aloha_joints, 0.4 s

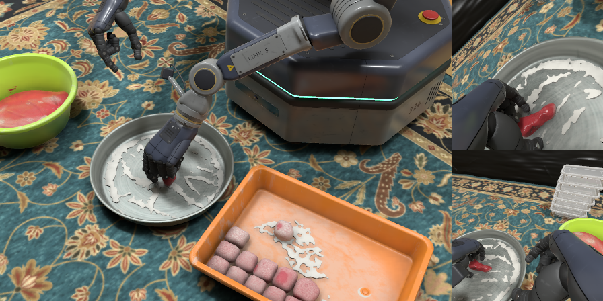R joints 72 69 -135 89 34 1 77, 446 -204 193, 0 57 -82, 100 0 0, 27, tips 15 17 125, 15 76 126, 6 44 74, -10 41 66, -21 39 60. L joints -34 22 -2 41 -35 -37 60, 496 -21 29, 0 -1 -100, -100 0 0, 27, tips 15 -17 125, 15 -76 125, 6 -44 73, -10 -40 65, -22 -40 59. Torso joints 14. Camera 885 601 897, -45 -50 -74, -74 67 0
[-0.594, 0.382, -0.043, 0.718, -0.604, -0.641, 1.046, 0.29, 0.015, -0.017, 0.125, 0.015, -0.076, 0.125, 0.006, -0.044, 0.073, -0.010, -0.040, 0.065, -0.022, -0.040, 0.059, 1.252, 1.206, -2.349, 1.553, 0.595, 0.014, 1.345, 0.29, 0.015, 0.017, 0.125, 0.015, 0.076, 0.126, 0.006, 0.044, 0.074, -0.010, 0.041, 0.066, -0.021, 0.039, 0.060, 0.014]

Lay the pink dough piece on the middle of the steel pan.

[-0.582, 0.287, -0.041, 1.010, -0.444, -0.804, 0.816, 0.29, 0.015, -0.017, 0.125, 0.015, -0.076, 0.126, 0.006, -0.044, 0.074, -0.010, -0.040, 0.066, -0.021, -0.039, 0.059, 1.252, 1.206, -2.349, 1.553, 0.595, 0.014, 1.345, 0.29, 0.015, 0.017, 0.125, 0.015, 0.076, 0.126, 0.006, 0.044, 0.074, -0.010, 0.041, 0.065, -0.021, 0.039, 0.060, 0.014]
